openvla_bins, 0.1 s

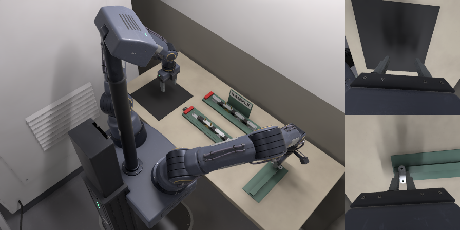R 463 214 1355, -1 62 78, -73 53 -43, 17. L -20 -152 1587, -1 62 79, 73 -53 43, 70. Base. Camera 1225, 1 -62 -78

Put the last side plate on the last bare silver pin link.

114 115 130 128 128 128 0 128 128 128 128 128 128 163 128 128 128
